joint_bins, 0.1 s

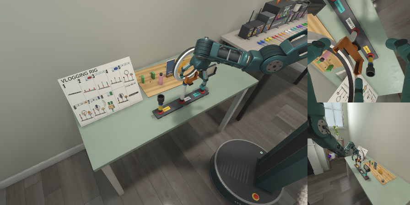R joints -21 39 64 -47 -110 -79, 579 91 275, 13 -9 -99, 3 100 -9, 111, tips 0 -65 152, 54 31 153, -56 32 153. Torso joints 838. Base. Camera 440 785 846, 32 -57 -76, -87 -48 0

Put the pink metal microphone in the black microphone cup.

127 129 133 125 124 123 163 128 131 128 125 126 128 131 126 128 128 128 128 128
